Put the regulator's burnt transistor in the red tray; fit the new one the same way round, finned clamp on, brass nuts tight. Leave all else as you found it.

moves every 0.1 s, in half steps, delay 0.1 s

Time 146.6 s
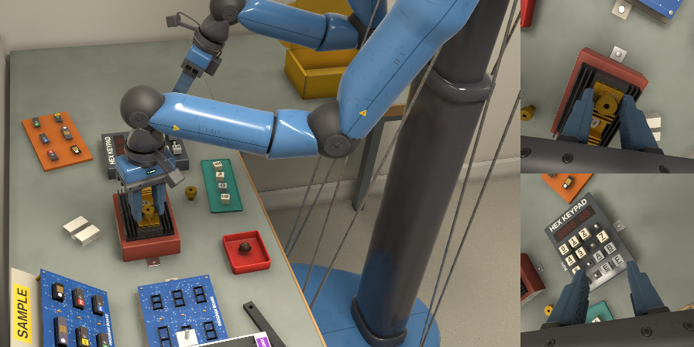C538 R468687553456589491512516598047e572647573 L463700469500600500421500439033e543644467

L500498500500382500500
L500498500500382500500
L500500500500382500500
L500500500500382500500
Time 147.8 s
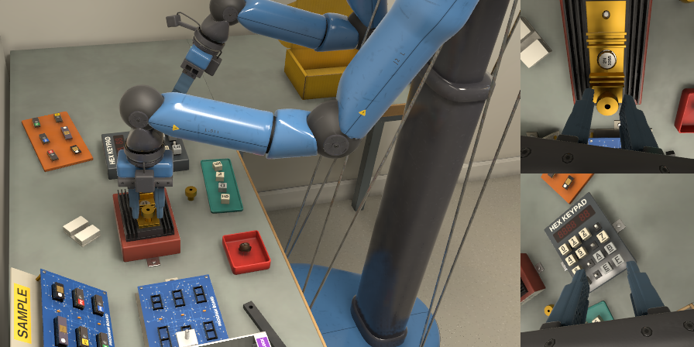C538 R468687553456589491512516598047e572647573 L463700469501600500598499521033e543644467

L500498500499382502500
L500500500500384500500
L500500500500392500479
L500500500500432500500
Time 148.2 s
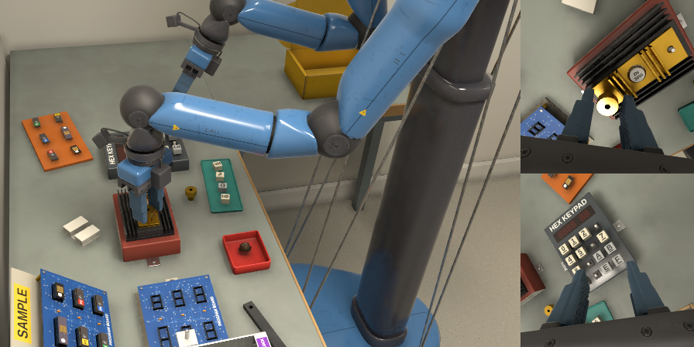C538 R468687553456589491512516598047e572647573 L463699469500600500546500589033e543644467

L502500501500476500500
hold
hold
hold
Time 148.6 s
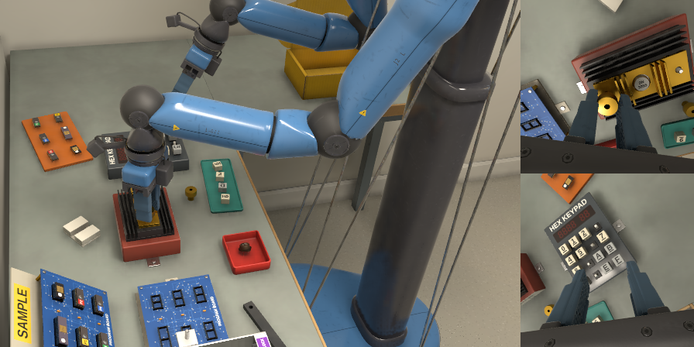C538 R468687553456589491512516598047e572647573 L463700469500600500527500596025e543644467

L500500500500508500500
L500500500500550500500
L500500500500594500500
L500500500500614500500
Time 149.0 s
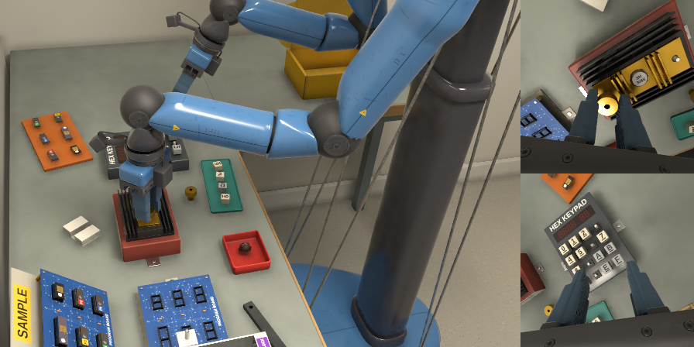C538 R468687553456589491512516598047e572647573 L463700469500600500551500586024e543644467

L500500500500616500500
L500500500500618500500
L500500500500618500500
L500500500500618500500
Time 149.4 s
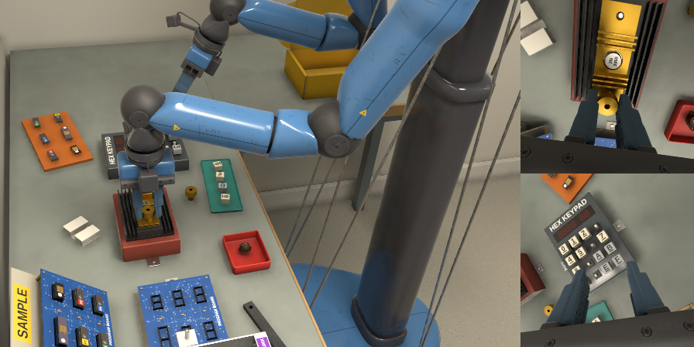C538 R468687553456589491512516598047e572647573 L463700469500600500599500514024e543644467

L500500500500618500500
L500500500500618500500
L500500500500618500500
L500500500500618500500
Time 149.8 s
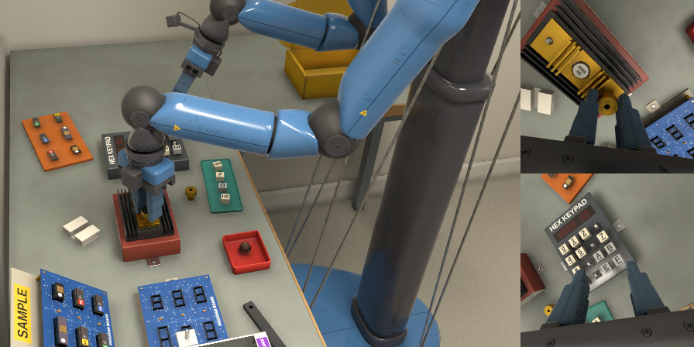C538 R468687553456589491512516598047e572647573 L463700469500600500573500431024e543644467

L500500500500618500500
L500500500500618500500
L500500500500616500500
L500500500500618500500
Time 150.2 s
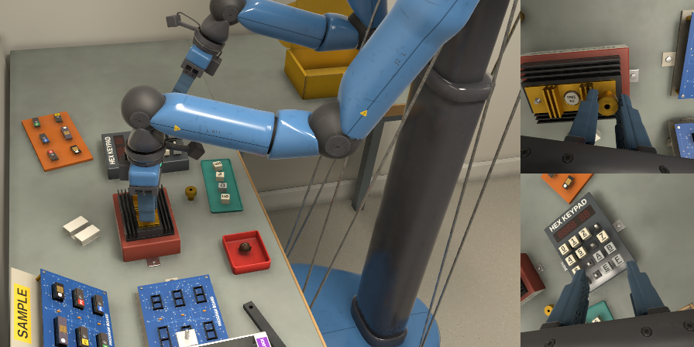C538 R468687553456589491512516598047e572647573 L463700469500600500492500400024e543644467

L500500500500618500500
L500500500500618500500
L500500500500618500500
L500500500500618500500
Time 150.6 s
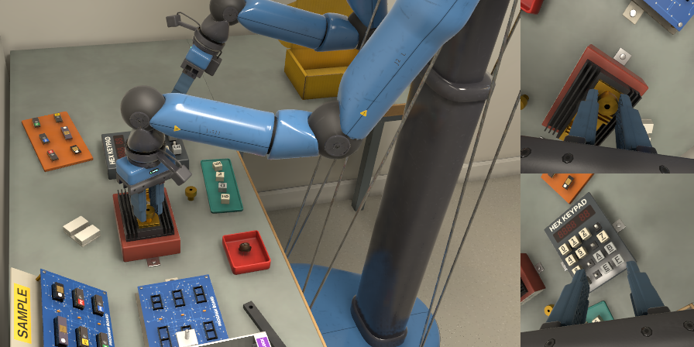C538 R468687553456589491512516598047e572647573 L463700469500600500417500444024e543644467

L500500500500618500500
L500500500500618500500
L500500500500618500500
L500500500500616500500
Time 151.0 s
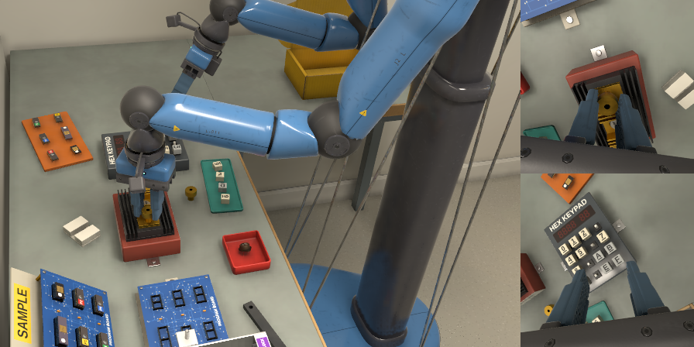C538 R468687553456589491512516598047e572647573 L463700469500600500405500530024e543644467

L500500500500608500500
L500500500500568500500
L500500500500524500500
hold
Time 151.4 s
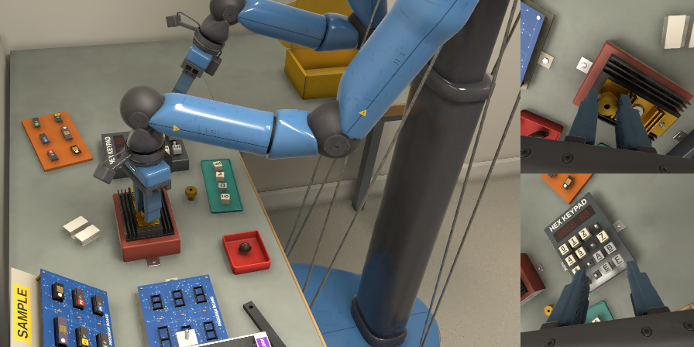C538 R468687553456589491512516598047e572647573 L463700469500600500441500581024e543644467

hold
L500500500500500500510
L500500500500500500509
hold
hold
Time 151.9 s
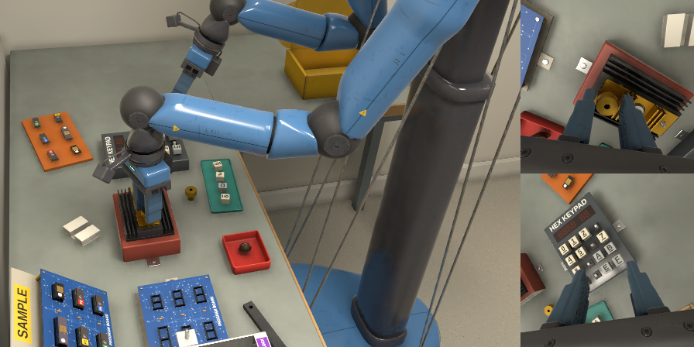C538 R468687553456589491512516598047e572647573 L463700469500600500442500581034e543644467

L500498500500492500500
L500498500500450500500
L500498500500406500500
L500500500500386500500
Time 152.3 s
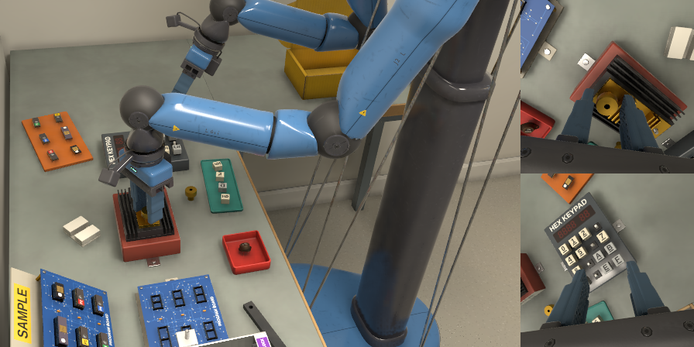C538 R468687553456589491512516598047e572647573 L463700469500600500422500563033e543644467

L500500500500382500500
L500500500500382500500
L500500500500384500500
L500500500500384500500
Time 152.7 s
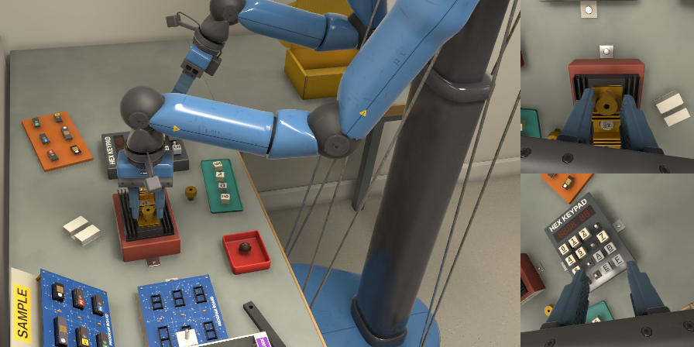C538 R468687553456589491512516598047e572647573 L463700469500600500402500479033e543644467

L502500501500382500500
L502500501500382500500
L500498500500382500500
L500498500501382498500
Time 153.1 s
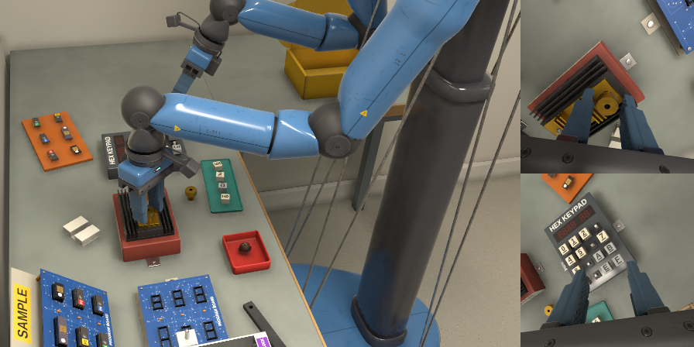C538 R468687553456589491512516598047e572647573 L463700469499600500455500411033e543644467

L500500500501382498500
L500500500500382500500
L500500500500384500500
L500500500500384500500
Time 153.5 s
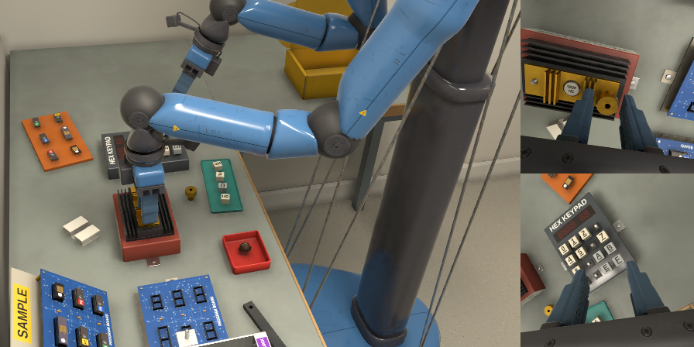C538 R468687553456589491512516598047e572647573 L463700469500600500542500409033e543644467

L500498500500382500500
L500498500500382500500
L500500500500382500500
L500500500500382500500
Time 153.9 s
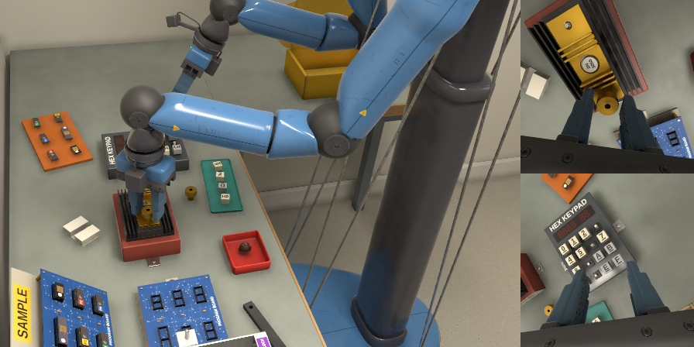C538 R468687553456589491512516598047e572647573 L463700469500600500597500476033e543644467

L500500500500382500500
L500500500500382500500
L500498500500382500500
L500498500500382500500
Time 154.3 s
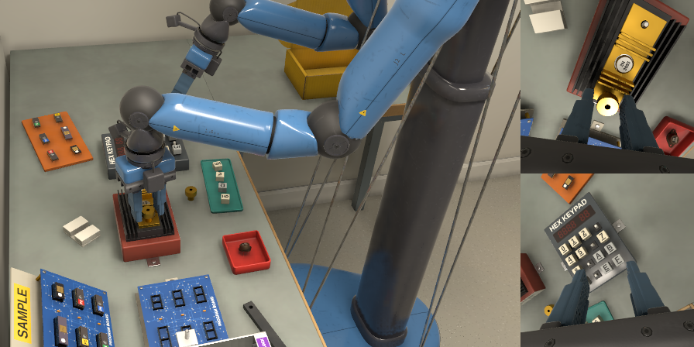C538 R468687553456589491512516598047e572647573 L463700469500600500579500561033e543644467

L500500500500390500479
L500500500500432500500
hold
hold
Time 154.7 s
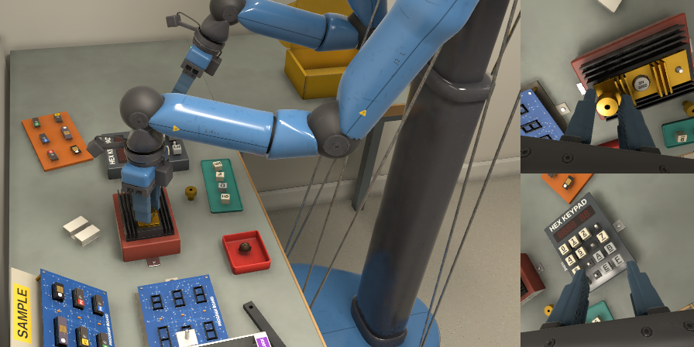C538 R468687553456589491512516598047e572647573 L463700469500600500527500596025e543644467

hold
hold
L501500498500508500500
L501500498500550500500
L501500498500594500500
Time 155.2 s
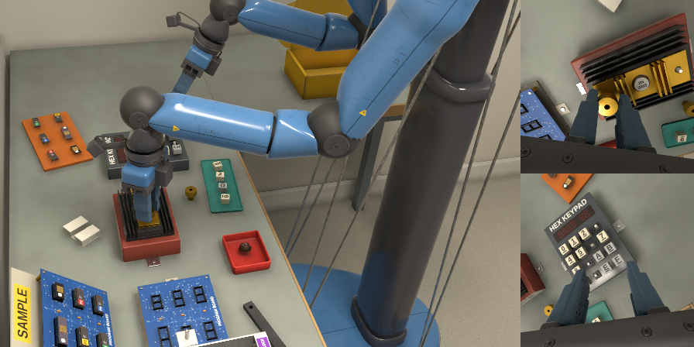C538 R468687554456589491512516598047e572647573 L463700469500600500530500595024e543644467

L501500498500614500500
L501500498500616500500
L501500498500618500500
L501500498500618500500
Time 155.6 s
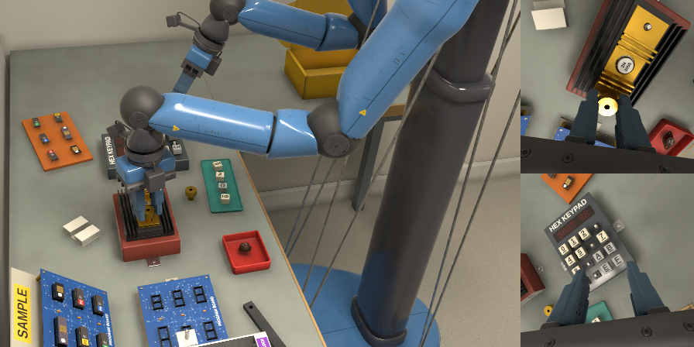C538 R468687554456589491512516598047e572647573 L463700469500600500589500546024e543644467

L501500498500618500500
L499500497500618500500
L499500497500618500500
L499500497500618500500
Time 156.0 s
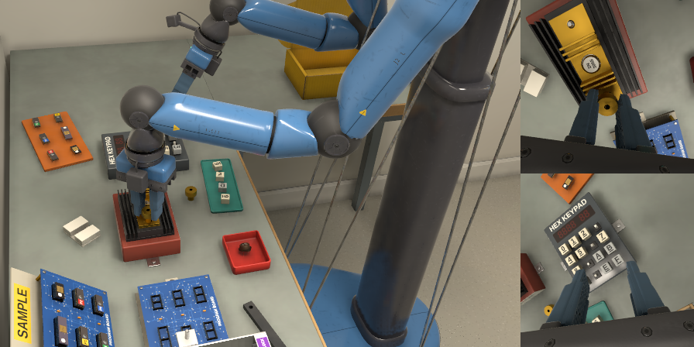C538 R468687554456589491512516598047e572647573 L463700469500600500591500459024e543644467

L498500499500618500500
L498500499500616500500
L498500499502618501500
L498500499502618501500
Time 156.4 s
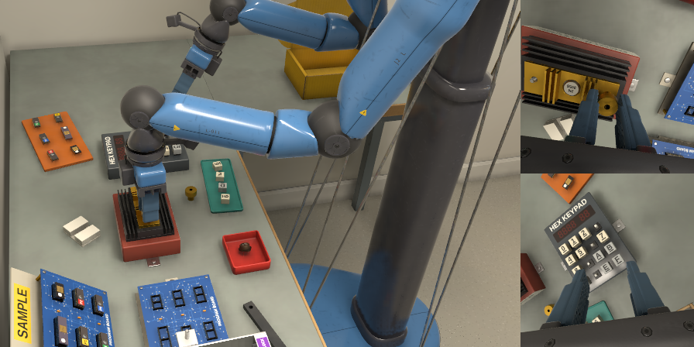C538 R468687553456589491512516598047e572647573 L463700469500600500525500403024e543644467

L498500499500618500500
L498500499500618500500
L498500499500618500500
L498500499500618500500
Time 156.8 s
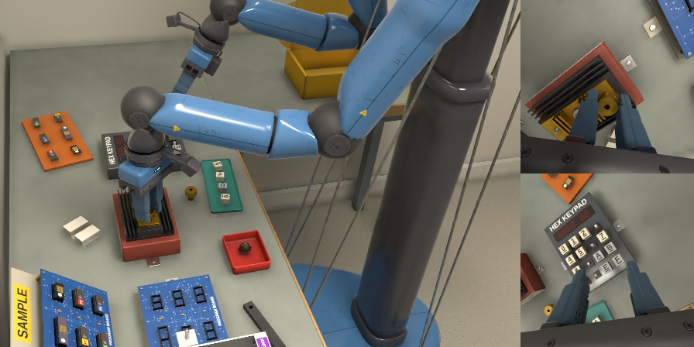C538 R468687553456589491512516598047e572647573 L463700469500600500440500420024e543644467

L500500500500620500500
L500500500500620500500
L500500500500620500500
L500500500500622500500
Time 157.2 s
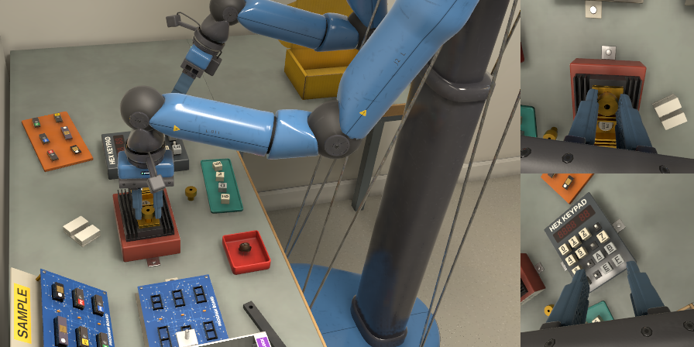C538 R468687553456589491512516598047e572647573 L463700469500600500400500495025e543644467

L500500500500620500500
L500500500500612500515
L500500500500572500500
hold
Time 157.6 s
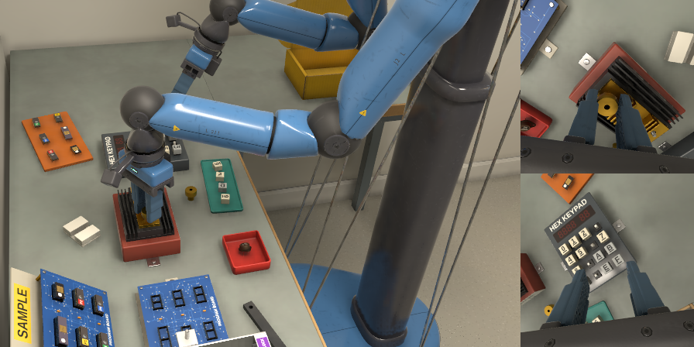C538 R468687553456589491512516598047e572647573 L463700469500600500433500574025e543644467

hold
hold
L502498501500502500500
hold
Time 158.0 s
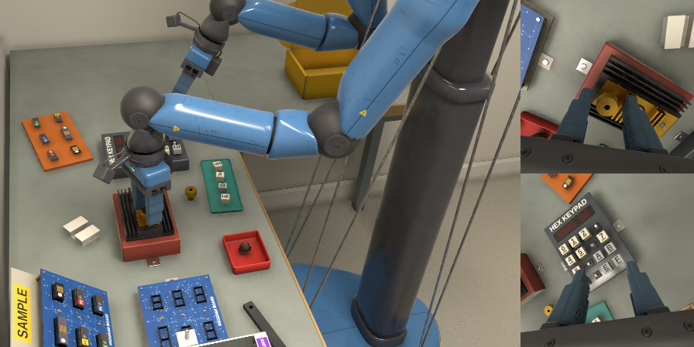C538 R468687553456589491512516598047e572647573 L463700469500600500441500581040e543644467

hold
L500500500
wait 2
L500494500
L501486498
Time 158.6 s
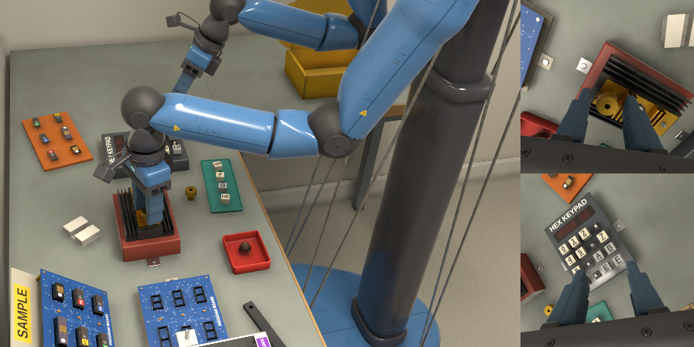C538 R468687553456589491512516598047e572647573 L463700469500600500441500581040e543644467

L510474489499498502500
R501500498501500498500 L525464477496496507500
R505506485504496496500 L544462457494492513500
R510514467506490492500 L560464438492490516500
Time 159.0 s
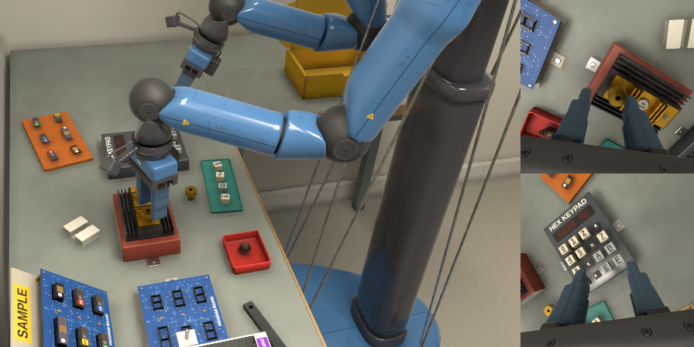C538 R468687553457590492512515598047e571647573 L467693465496600498440499580040e547645466

R515524443511482487500 L570470427491488518500
R519536420514476480500 L574476423488488519500
R522544406514470476500 L574482423490488520500
R524546402512468475500 L575486421490488520500
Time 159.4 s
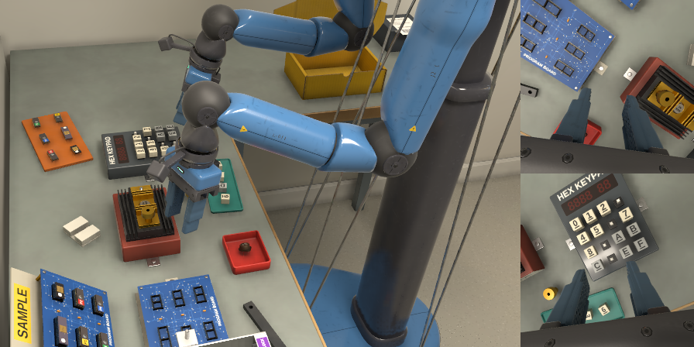C538 R472693539469595494498505600047e564649576 L482687450482598490433495574040e566650464

R526546403512468475500 L575490421490488520500
R525548405511468474500 L574494423490488520500
R522548411508468475500 L572500426492488521500
R520544419504472478500 L566506435493488519500
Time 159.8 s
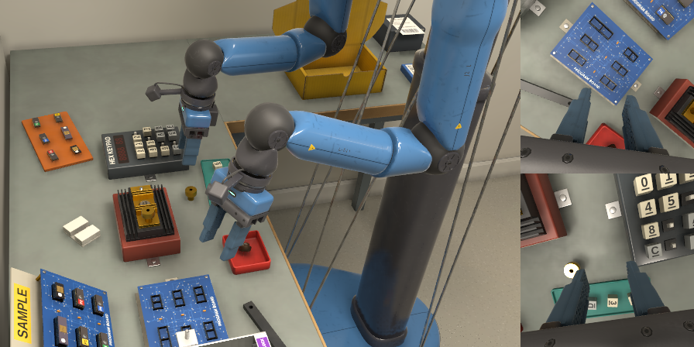C538 R477704518488599499474498597047e548651570 L499685432468593482428489568040e588650468

R516532441502480483500 L545508453494492513500
R509518464501486489500 L525506472496496507500
R503508486 L511504487
L504502497
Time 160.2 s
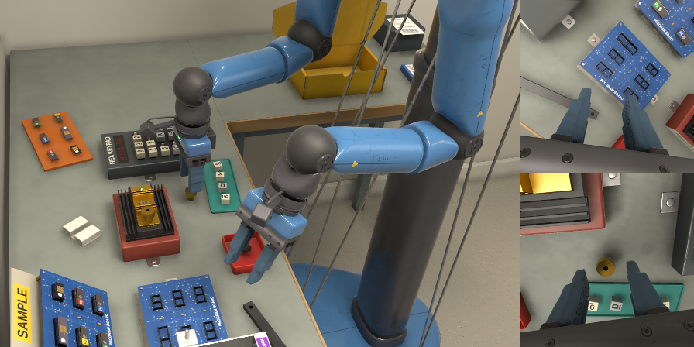C538 R480710506499600501461499592047e539650561 L508686423461589477426484565040e598648477

R500500500
hold
R500500500500500500494
R500506500
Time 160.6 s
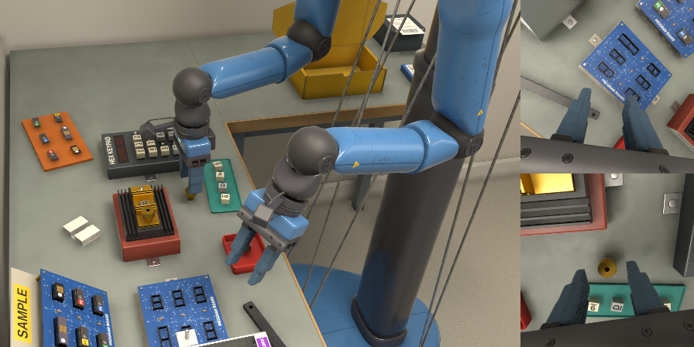C538 R480711506500600500461500592047e539650561 L508687423462589477426485565040e598648477

R500514500501500498490
R500522500
R500526500
R500522500
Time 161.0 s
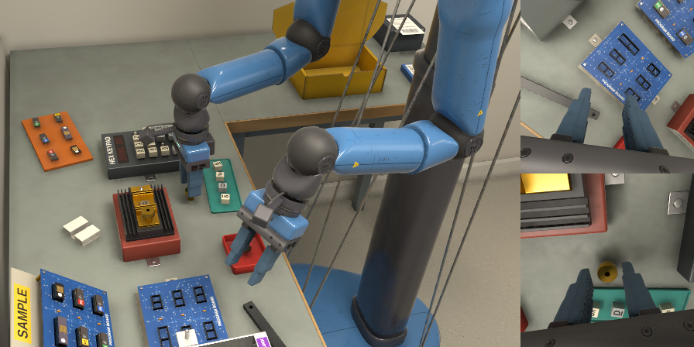C538 R480714506500600501461500592037e538650560 L508687423462590477426485565040e598648477

R502514501
hold
hold
R500500500499500502475
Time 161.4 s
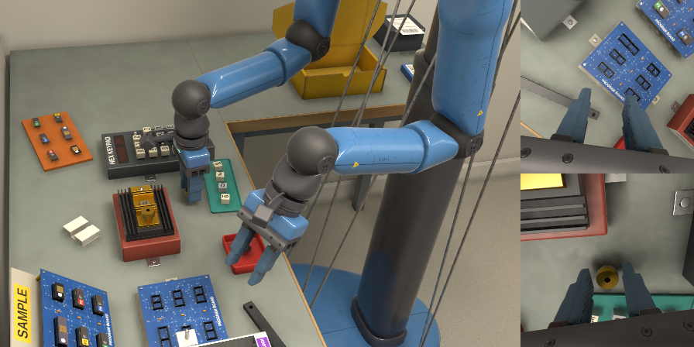C538 R480717506500600501461500592037e538650560 L508687423462590477426485565040e598648477

hold
R500500500500500500500
hold
hold
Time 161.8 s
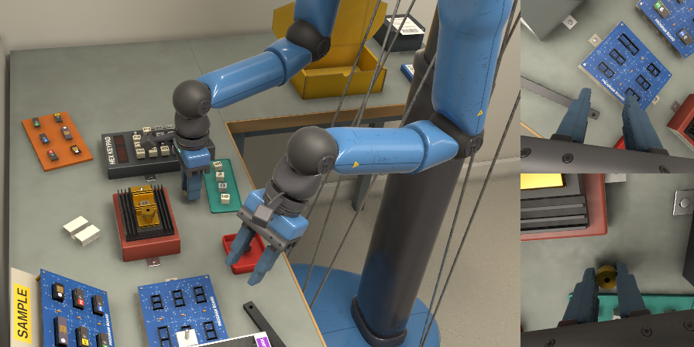C538 R480717506500600500461500592024e538650561 L508687423462590477426485565040e598648477

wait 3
R500492500
R496480498
R487456491500498500500
R473434482500496500500
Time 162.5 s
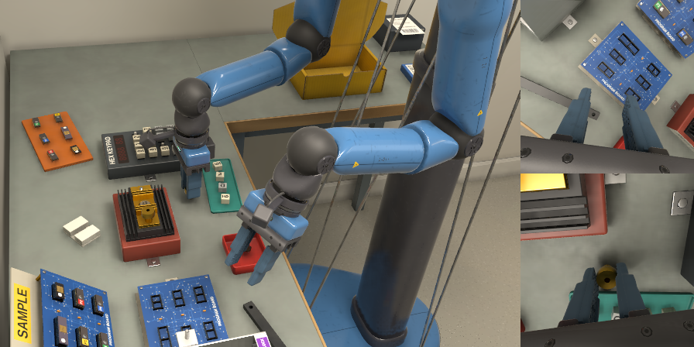C538 R480715506500600500461500592024e538650560 L508687423462590477426485565040e598648477

R454428471500496500500
R436432462500496500500
R425450454501496498500
R424472451501496498500
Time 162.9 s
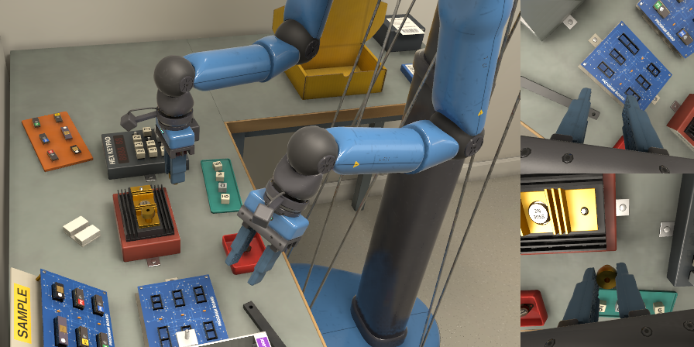C538 R470700500500600500458500591024e530648553 L508686423462589477426485565040e598648477

R439488461500496500500
R462498477
R483500489499498502500 L502498501
R496500498
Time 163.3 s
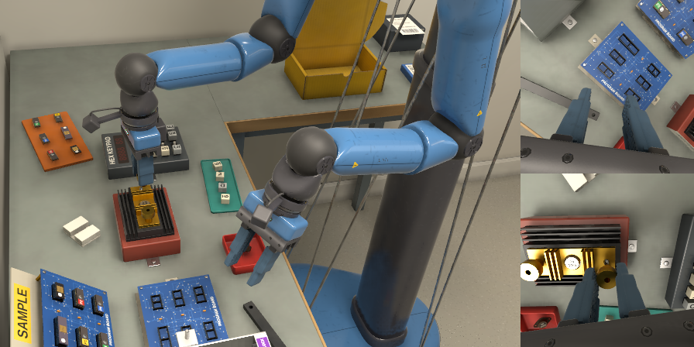C538 R457697491501600501456500590024e517642543 L507687423462590477426485565040e598648477

hold
hold
R500502500
R498506499
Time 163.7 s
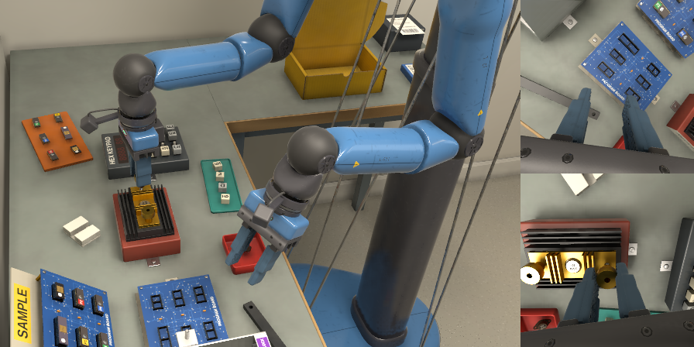C538 R457697491500600500455500589024e517642543 L508686423462589477426485565040e598648477

R500510500
R500508500500508500500
R502504501500550500500
R500504500500594500500
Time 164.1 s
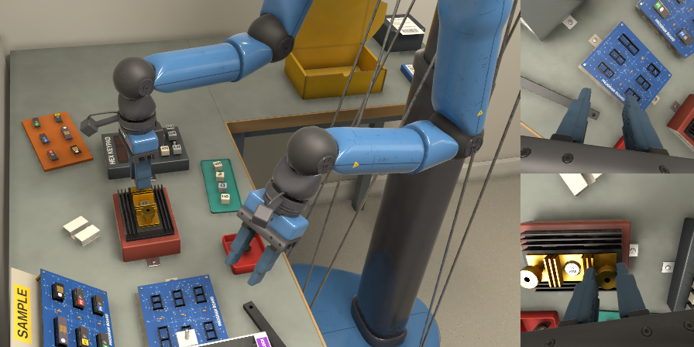C538 R457699491500600500457500590024e517642543 L508686423462590477426485565040e598648477

R500504500500614500500
R500504500500618500500
R500504500500618500500
R500502500500618500500
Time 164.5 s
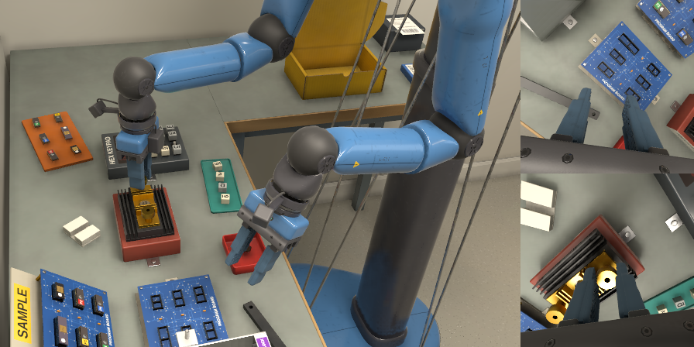C538 R457699491500600500534500594024e517642543 L508686423462589477426485565040e598648477

R500502500500618500500
R500504500500618500500
R500504500500618500500
R500504500500618500500
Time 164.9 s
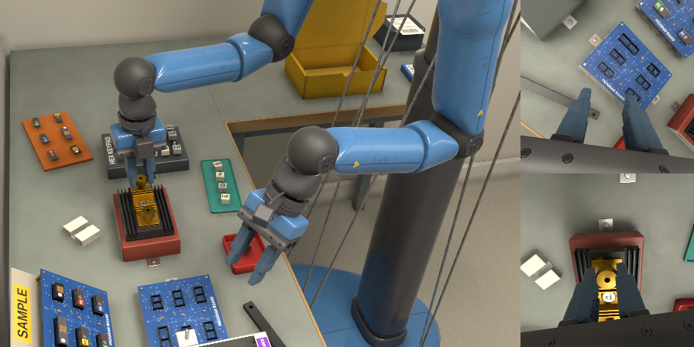C538 R457699491500600500595500531024e517642543 L508686423462589477426485565040e598648477

R500504500500618500500
R500504500500616500500
R500504500500616500500
R500504500500618500500
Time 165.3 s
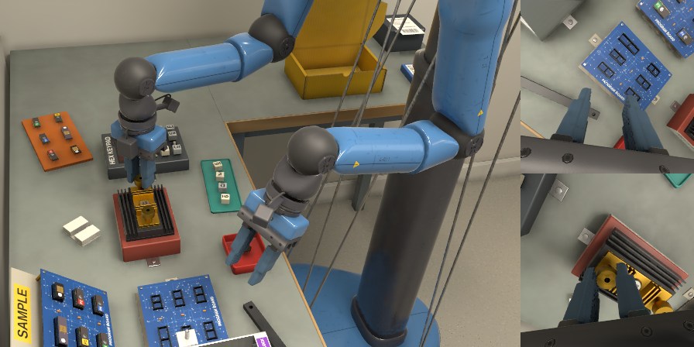C538 R457699491500600500584500446024e517642543 L508686423462589477426485565040e598648477

R500504500500618500500
R500504500500618500500
R500504500500618500500
R500504500500618500500
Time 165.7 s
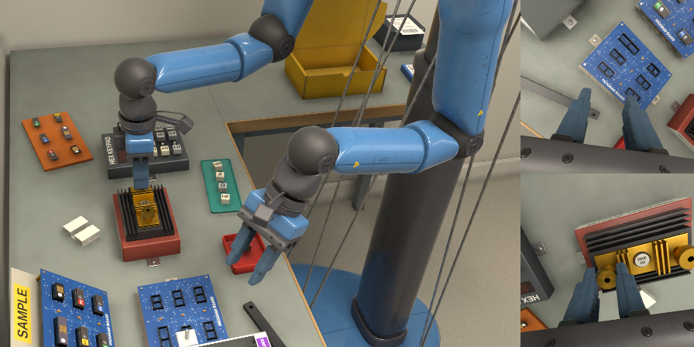C538 R457699491500600500510500400024e517642543 L508686423462589477426485565040e598648477

R500504500500618500500
R500502500500618500500
R500502500500618500500
R500504500500618500500
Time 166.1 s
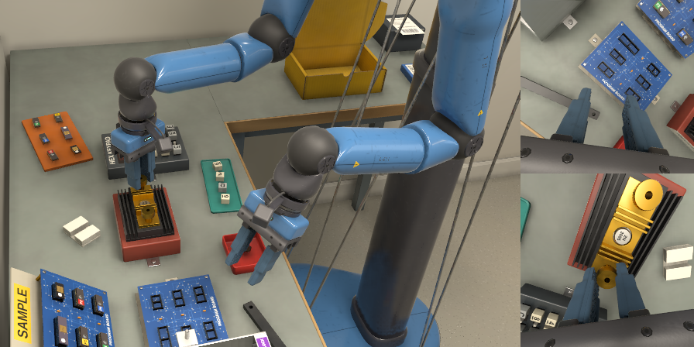C538 R457699491500600500428500430024e517642543 L508686423462589477426485565040e598648477

R500504500500618500500
R500504500500608500500
R500504500500568500500
R500502500500524500500
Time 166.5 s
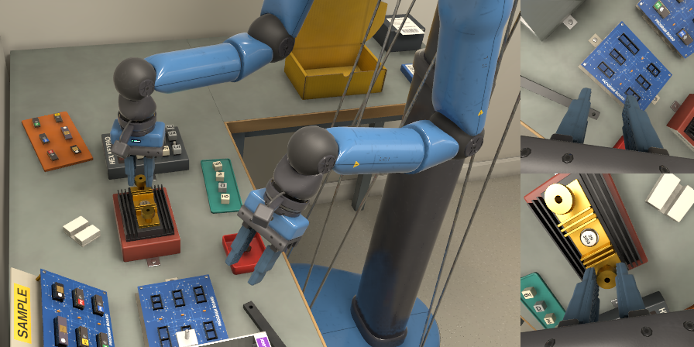C538 R457699491500600500401500510024e517642543 L508686423462589477426485565040e598648477

hold
hold
R500500500500500500500
hold
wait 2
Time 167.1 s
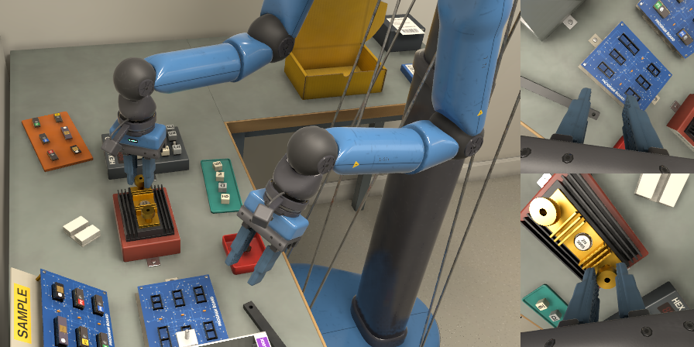C538 R457699491500600500402500521024e517642543 L508686423462590477426485565040e598648477

R500500500500500500510
R500500500500500500509
hold
hold
R500500500500496500500
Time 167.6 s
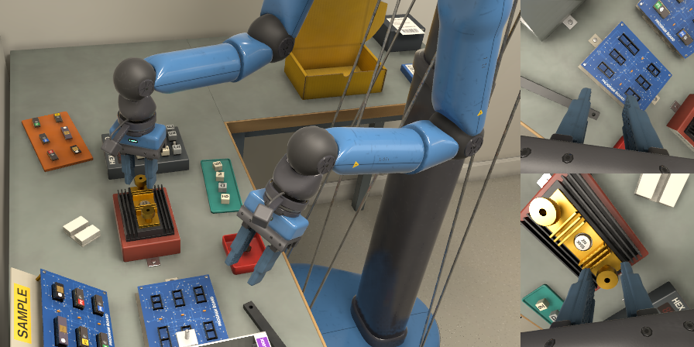C538 R457699491500600500402500521033e517642543 L508686423462590477426485565040e598648477

R500500500500460500500
R500502500500416500500
R500502500500392500500
R500500500498384499500
